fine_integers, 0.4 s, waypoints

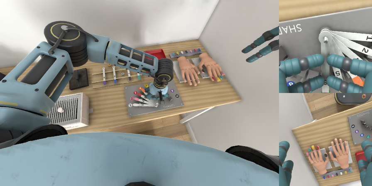R 385 -352 1163, 0 0 -100, 0 100 0, 112, tips 19 -66 131, 19 66 131, -19 66 131, -19 -66 131. L 367 -57 856, -1 0 -100, -15 99 1, 2, tips 19 9 108, 19 -10 108, -19 -9 108, -19 9 109. Base. Head 6 63. Camera 116 5 1377, 45 5 -89, 11 -99 0
38457,-35210,116319,1,-31396,-30,11170,1857,-6585,13116,1857,6570,13121,-1857,6570,13121,-1857,-6569,13122,36731,-5746,85554,2384,-31278,-78,241,1850,911,10837,1857,-950,10817,-1857,-914,10850,-1857,942,10926,0,0,0,1067,10980

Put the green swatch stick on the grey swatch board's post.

38419,-35191,116340,2,-31395,-27,11170,1857,-6583,13117,1857,6567,13123,-1857,6567,13123,-1857,-6567,13122,36669,-5744,84061,2317,-31324,-65,0,1849,690,10690,1857,-681,10631,-1857,-591,10639,-1857,591,10616,-4,-4,-2,1064,10979
